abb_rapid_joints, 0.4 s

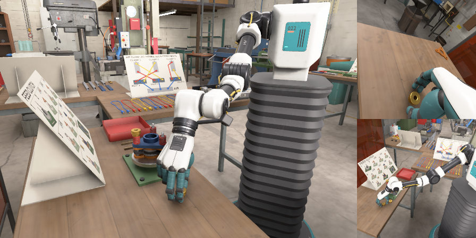R joints 53 0 38 3 -53 -4, 701 -228 16, 0 0 -100, 100 5 0, 38, tips 15 20 124, 24 73 126, 6 73 126, -10 40 64, -21 39 59. Torso joints 397. Base. Camera 1155 -40 373, -87 -37 -33, -40 92 1
MoveAbsJ [52.6,0.3,37.9,2.7,-52.5,-4.1], vmax, fine, tool0;
g_MoveTo 38.0;
Set_thumb [14.6,20.1,124.1];
Set_index [23.5,73.4,125.6];
Set_middle [5.9,72.9,125.6];
Set_ring [-10.0,40.2,63.6];
Set_little [-21.4,39.5,58.6];
Set_torso [396.5];
Set_base [0.0,0.0,0.0];

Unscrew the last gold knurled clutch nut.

MoveAbsJ [50.1,0.0,51.6,-5.4,-64.1,0.8], vmax, fine, tool0;
g_MoveTo 37.8;
Set_thumb [14.5,20.3,124.1];
Set_index [23.5,73.2,125.6];
Set_middle [5.9,73.3,125.6];
Set_ring [-10.0,40.2,65.6];
Set_little [-21.1,39.5,58.7];
Set_base [0.0,-0.3,0.0];
